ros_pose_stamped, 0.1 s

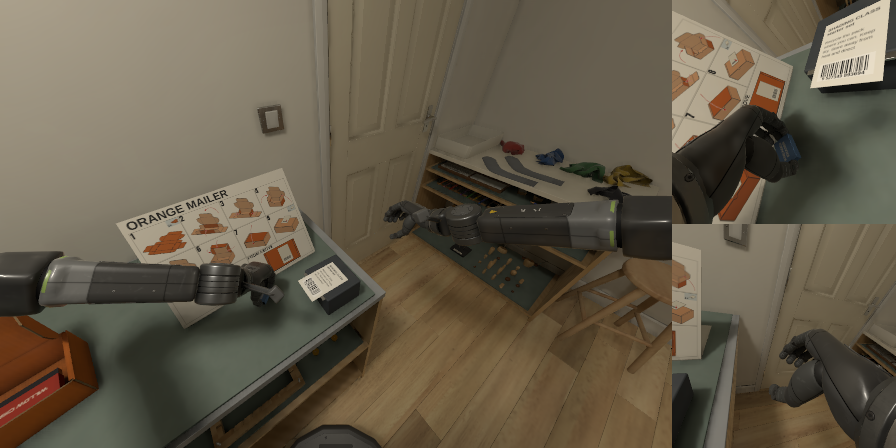R 603 -165 956, 23 46 -86, 94 12 31, 44, tips 15 17 124, 21 77 126, 4 76 125, -12 77 121, -28 79 109. L 444 197 852, 2 9 -100, -98 19 0, 41, tips 15 -18 125, 21 -74 126, 4 -74 125, -13 -72 121, -27 -70 109. Base. Head 0 38. Camera 98 -1 1396, 76 0 -65, 0 -100 0
right_pose: {position: {x: 0.6028, y: -0.1654, z: 0.9560}, orientation: {x: -0.612, y: -0.745, z: -0.260, w: 0.059}}
right_gripper: {position: 0.0441}
right_thumb: {thumb_x: 0.0153, thumb_y: 0.0173, thumb_z: 0.1243}
right_index: {index_x: 0.0207, index_y: 0.0767, index_z: 0.1257}
right_middle: {middle_x: 0.0038, middle_y: 0.0760, middle_z: 0.1251}
right_ring: {ring_x: -0.0123, ring_y: 0.0767, ring_z: 0.1212}
right_little: {little_x: -0.0279, little_y: 0.0786, little_z: 0.1093}
left_pose: {position: {x: 0.4444, y: 0.1965, z: 0.8525}, orientation: {x: -0.635, y: 0.771, z: 0.028, w: 0.035}}
left_gripper: {position: 0.0411}
left_thumb: {thumb_x: 0.0151, thumb_y: -0.0183, thumb_z: 0.1247}
left_index: {index_x: 0.0211, index_y: -0.0744, index_z: 0.1255}
left_middle: {middle_x: 0.0042, middle_y: -0.0744, middle_z: 0.1255}
left_ring: {ring_x: -0.0128, ring_y: -0.0717, ring_z: 0.1212}
left_little: {little_x: -0.0272, little_y: -0.0704, little_z: 0.1092}
base: {forward: 0.0000, left: 0.0000, turn_left: 0.000}
head: {pan: -0.001, tilt: 0.664}

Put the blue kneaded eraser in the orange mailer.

right_pose: {position: {x: 0.6029, y: -0.1658, z: 0.9561}, orientation: {x: -0.612, y: -0.745, z: -0.260, w: 0.060}}
right_gripper: {position: 0.0442}
right_thumb: {thumb_x: 0.0154, thumb_y: 0.0173, thumb_z: 0.1243}
right_index: {index_x: 0.0207, index_y: 0.0765, index_z: 0.1257}
right_middle: {middle_x: 0.0038, middle_y: 0.0762, middle_z: 0.1251}
right_little: {little_x: -0.0279, little_y: 0.0787, little_z: 0.1093}
left_pose: {position: {x: 0.4259, y: 0.2410, z: 0.8572}, orientation: {x: -0.673, y: 0.738, z: 0.031, w: 0.033}}
left_gripper: {position: 0.0262}
left_thumb: {thumb_x: 0.0158, thumb_y: -0.0261, thumb_z: 0.1237}
left_index: {index_x: 0.0209, index_y: -0.0693, index_z: 0.1253}
left_middle: {middle_x: 0.0042, middle_y: -0.0715, middle_z: 0.1249}
left_ring: {ring_x: -0.0128, ring_y: -0.0711, ring_z: 0.1211}
left_little: {little_x: -0.0273, little_y: -0.0710, little_z: 0.1092}
base: {forward: -0.0001, left: 0.0000, turn_left: 0.000}
head: {pan: -0.003, tilt: 0.663}
